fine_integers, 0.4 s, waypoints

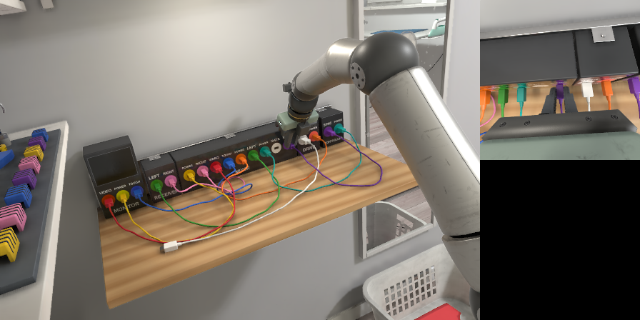R 681 -285 66, 49 -17 -86, -33 -94 0, 14. Base. Camera -17 473 482, 72 -57 -40, -66 -73 -15
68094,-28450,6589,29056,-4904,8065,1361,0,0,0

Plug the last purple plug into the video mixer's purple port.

68293,-28414,6575,28939,-4881,8394,2860,2,6,-3
